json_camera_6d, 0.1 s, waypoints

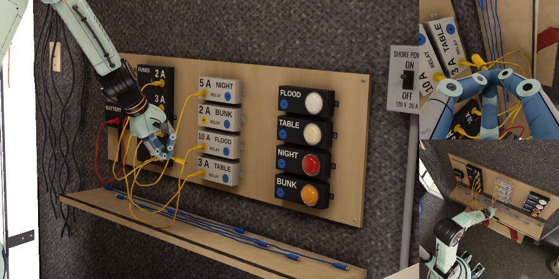R -109 33 1777, 43 72 55, -89 44 12, 0, tips 0 -3 147, 5 4 148, -5 4 148. Base. Camera 583, 2 -98 -18
{"arm": {"position": [-0.109, 0.033, 1.777], "rotation": [0.157, 0.541, -0.826, -0.889, 0.442, 0.120], "gripper": 0.000, "thumb": [0.000, -0.003, 0.147], "index": [0.005, 0.004, 0.148], "middle": [-0.005, 0.004, 0.148]}, "base": [0.000, 0.000, 0.000]}

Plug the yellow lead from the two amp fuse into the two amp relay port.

{"arm": {"position": [-0.098, 0.001, 1.789], "rotation": [0.300, 0.601, -0.740, -0.836, 0.539, 0.099], "gripper": 0.071, "thumb": [0.000, 0.038, 0.108], "index": [-0.040, -0.023, 0.086], "middle": [0.040, -0.024, 0.086]}, "base": [0.000, -0.001, 0.000]}
